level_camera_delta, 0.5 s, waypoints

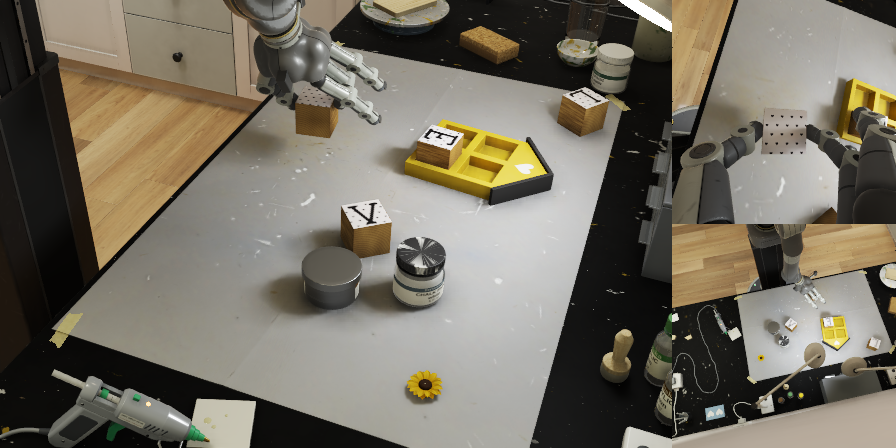R -22 668 1194, 26 85 45, 96 -16 -24, 53, tips 0 -39 176, 30 98 175, 0 37 178, -30 97 176. Base. Camera 782, 1 61 79, 100 -2 0

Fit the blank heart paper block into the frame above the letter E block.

R548480490501539498485t500508498i500496501m500488497r500499500 B500500500
